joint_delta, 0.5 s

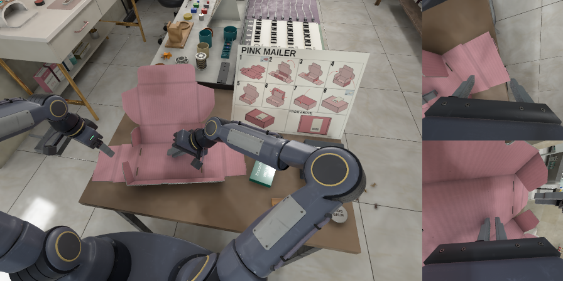R joints 29 45 54 108 -14 37 17, 425 10 20, -3 73 -68, -13 67 73, 11. L joints 28 7 27 113 -17 57 -13, 390 245 52, 9 -16 -98, 34 93 -12, 80. Torso joints 411. Base. Camera 49 -205 677, 56 12 -82, 16 -99 -3

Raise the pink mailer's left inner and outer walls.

R488506481505487485506503 L435560465498416514844500 T499 B500500500
